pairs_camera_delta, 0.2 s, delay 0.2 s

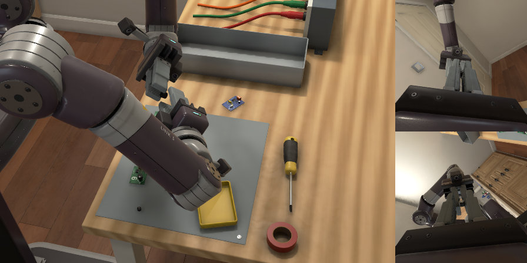R -47 -54 886, -19 -57 80, -52 75 42, 24. L -74 -77 889, 2 61 -79, -56 66 50, 11. Camera 890, -2 -69 -72

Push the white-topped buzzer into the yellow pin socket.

R: position x=-1 y=-2 z=+2 rotation rx=+0.0 ry=+0.1 rz=+0.0 | L: position x=+0 y=+0 z=+0 grip=-3
